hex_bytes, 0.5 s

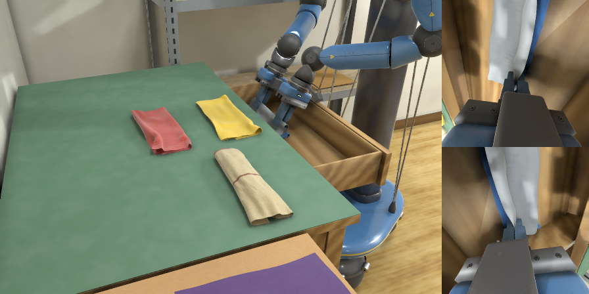R 122 595 1307, -44 88 -16, -83 -47 -31, 6. L 177 595 1170, -44 88 -16, 83 47 31, 10. Base. Camera 1312, -1 50 86, 100 2 0

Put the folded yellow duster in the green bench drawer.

80580B7DC800800800C337FC7FE7D5800800800C50800800800
